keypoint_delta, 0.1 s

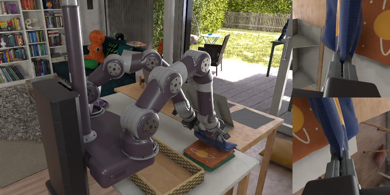R 371 644 1031, 48 78 40, 61 -63 48, 7. L 278 649 1140, 48 79 39, -62 62 -49, 7. Base. Camera 1602, 0 38 93, 100 0 0

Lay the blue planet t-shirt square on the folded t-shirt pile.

R492508494503498502497504497 L493508494500499502495504498 B500500500
